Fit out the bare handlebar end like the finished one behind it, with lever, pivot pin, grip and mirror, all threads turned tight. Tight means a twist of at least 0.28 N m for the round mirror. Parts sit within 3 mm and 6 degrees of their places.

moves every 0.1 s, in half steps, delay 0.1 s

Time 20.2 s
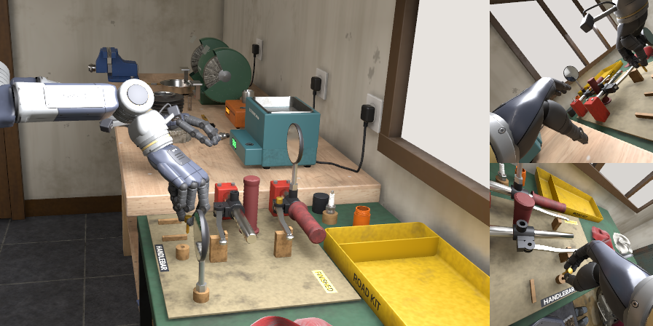C519 R478611508500600500589500455006t515536624i524555625m507557625r491540560l479540554e386557483 L475605569561571465438571535096t515512623i521394624m504394625r487393622l472396602e362569566

R543472562e562462536
R542484564r499501498l500501498
R535494554t501509498
R526502538t502510497i499494498m499495498
R513506522t502511497r500502499
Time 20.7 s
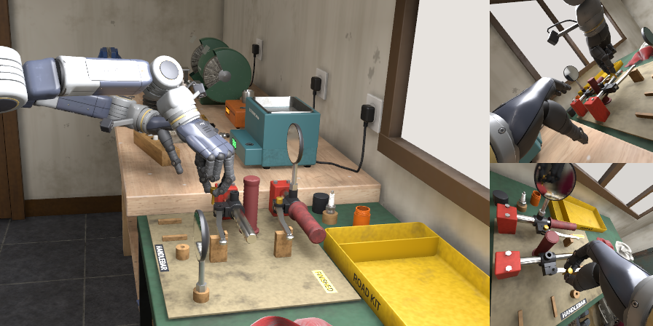C519 R490606525500600500589500455006t515536624i524555625m507557625r490541557l478542551e402548490 L475605569561571465438571535096t515512623i521394624m504394625r487393622l472396602e362568566

R504504509i498494498
R501500503m500495498
R501500498
hold
hold
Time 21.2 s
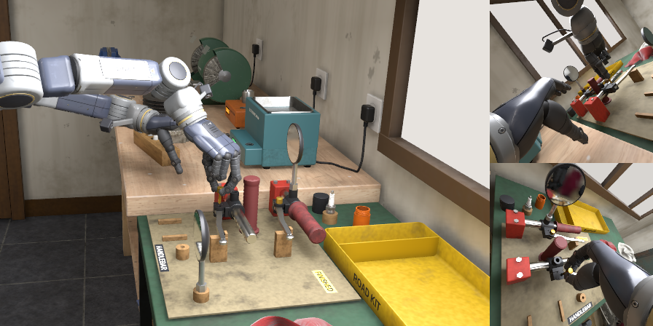C519 R491607528500600500589500455005t515536624i524555625m506557625r490543556l478542551e404548490 L475605569561571465438571535096t515512623i521394624m504394625r487393622l472396602e362568566

hold
R496500498
R496502500501500498500
R498506499
R498510499
R499512497498500499500
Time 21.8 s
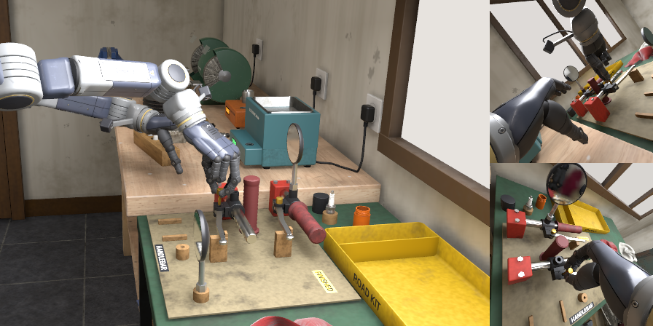C519 R491609528501600500589499455005t515536624i524555625m506557625r490543556l478542551e405549490 L475605569561571465438571535096t515512623i521394624m504394625r487393622l472396602e362568566

R499512497t501509497m500494498
R497514496
R497516496
R500512496
R499508497
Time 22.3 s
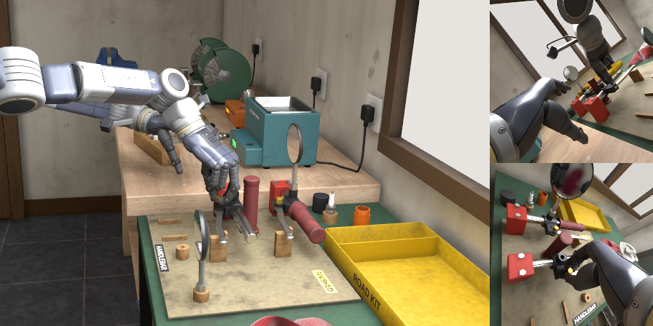C519 R491613528501600499589498455005t515536624i524555625m506557625r490543556l478542551e406550489 L475605569561571465438571535096t515512623i521394624m504394625r487393622l472396602e362568566

hold
hold
hold
R499496497t500505499i500497499m500497499
Rt499500500i500499500m500499500
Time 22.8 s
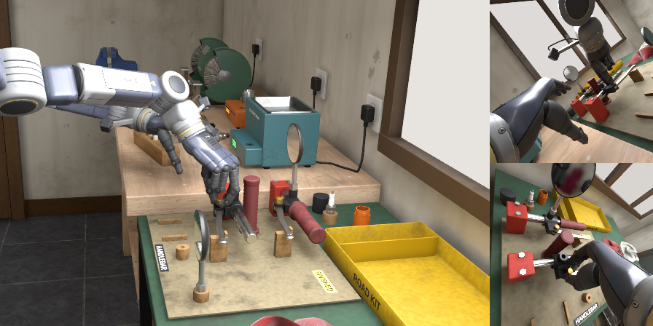C519 R491613528501600499589498455005t515536624i524555625m506557625r490543556l478542551e406550489 L475605569561571465438571535096t515512623i521394624m504394625r487393622l472396602e362568566

R499496497t500499500i500502500m500502500
R499494497t500498500i500503500m500503500
R497488496500498500500t501497500i500504500m500504500
R497482496498496499500t501492500i500510500m500508500r500499502l500499501
R495480497496490496500t500485500i499516500m500515500r500497503l500499504
